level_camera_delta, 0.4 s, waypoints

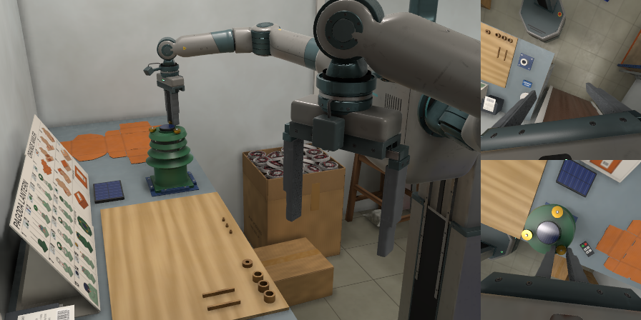R -254 540 1726, 0 100 0, -55 0 83, 28. L 121 331 577, 0 100 0, 75 0 -66, 128. Base. Camera 770, -1 38 93, 100 2 0

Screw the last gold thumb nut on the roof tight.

R496500502500392500500 L500500500501501499500 B499500500
